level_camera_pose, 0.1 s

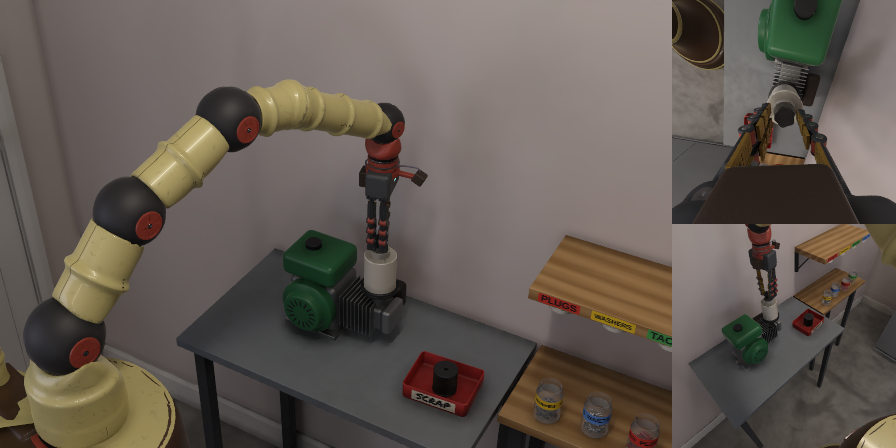R 86 1184 1654, -1 100 0, 30 0 95, 41. Camera 1483, -1 57 82, 100 1 0
R522796664499600500530500595041

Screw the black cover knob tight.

hold
